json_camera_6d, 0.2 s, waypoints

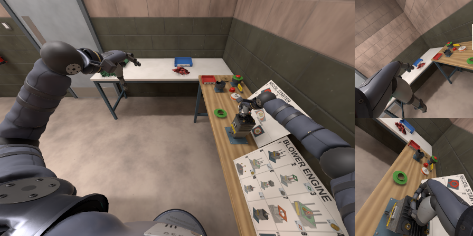R 397 -23 743, 0 69 72, 14 -71 68, 0, tips 18 35 107, 19 55 108, 6 45 69, -10 42 62, -21 41 56. L -189 -175 483, 17 29 94, -32 92 -23, 96, tips 15 13 123, 24 -106 124, 6 -106 126, -10 -40 66, -22 -39 60. Base. Camera 1555, 0 -69 -72
{"right": {"position": [0.397, -0.023, 0.743], "rotation": [-0.989, -0.103, 0.102, 0.145, -0.714, 0.685], "gripper": 0.000, "thumb": [0.018, 0.035, 0.107], "index": [0.019, 0.055, 0.108], "middle": [0.006, 0.045, 0.069], "ring": [-0.010, 0.042, 0.062], "little": [-0.021, 0.041, 0.056]}, "left": {"position": [-0.189, -0.175, 0.483], "rotation": [0.933, 0.258, -0.250, -0.316, 0.920, -0.230], "gripper": 0.096, "thumb": [0.015, 0.013, 0.123], "index": [0.024, -0.106, 0.124], "middle": [0.006, -0.106, 0.126], "ring": [-0.010, -0.040, 0.066], "little": [-0.022, -0.039, 0.060]}, "base": [0.000, 0.000, 0.000]}

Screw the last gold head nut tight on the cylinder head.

{"right": {"position": [0.397, -0.023, 0.743], "rotation": [-0.990, -0.099, 0.101, 0.141, -0.716, 0.684], "gripper": 0.005, "thumb": [0.015, 0.033, 0.106], "index": [0.021, 0.060, 0.107], "middle": [0.006, 0.045, 0.069], "ring": [-0.010, 0.042, 0.061], "little": [-0.021, 0.041, 0.056]}, "left": {"position": [-0.189, -0.175, 0.483], "rotation": [0.932, 0.262, -0.250, -0.321, 0.918, -0.233], "gripper": 0.096, "thumb": [0.015, 0.013, 0.123], "index": [0.024, -0.106, 0.124], "middle": [0.006, -0.106, 0.126], "ring": [-0.010, -0.040, 0.065], "little": [-0.021, -0.039, 0.059]}, "base": [0.000, 0.000, 0.000]}
